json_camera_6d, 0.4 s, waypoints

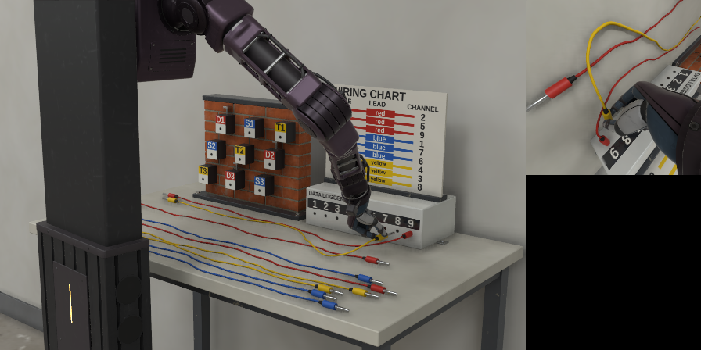R 271 139 1778, 79 58 22, -50 39 78, 2, tips 12 29 104, 13 50 105, 6 38 53, -8 35 47, -18 35 43. Base. Camera 561, 0 -98 -22
{"arm": {"position": [0.271, 0.139, 1.778], "rotation": [-0.364, 0.720, -0.591, -0.498, 0.385, 0.777], "gripper": 0.002, "thumb": [0.012, 0.029, 0.104], "index": [0.013, 0.050, 0.105], "middle": [0.006, 0.038, 0.053], "ring": [-0.008, 0.035, 0.047], "little": [-0.018, 0.035, 0.043]}, "base": [0.000, 0.000, 0.000]}

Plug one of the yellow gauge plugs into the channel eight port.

{"arm": {"position": [0.281, 0.141, 1.790], "rotation": [-0.202, 0.673, -0.712, -0.619, 0.475, 0.625], "gripper": 0.000, "thumb": [0.014, 0.042, 0.100], "index": [0.016, 0.036, 0.101], "middle": [0.006, 0.038, 0.053], "ring": [-0.009, 0.035, 0.048], "little": [-0.018, 0.034, 0.043]}, "base": [0.000, 0.000, 0.000]}
